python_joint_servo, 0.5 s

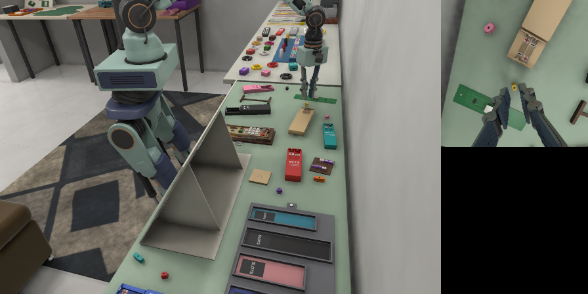R joints -28 61 -29 78 33 49 56, 611 108 55, 0 0 -100, -91 -40 0, 19. Torso joints 417. Base. Camera 430 -1047 588, -13 82 -56, 99 11 -6
arm.servo_j([-0.487, 1.064, -0.497, 1.363, 0.581, 0.863, 0.979])
arm.gripper.move(0.019)
torso.move(0.417)
base.move(0.000, 0.000, 0.000)

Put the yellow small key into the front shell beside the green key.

arm.servo_j([-0.479, 1.093, -0.488, 1.353, 0.591, 0.843, 0.987])
arm.gripper.move(0.020)
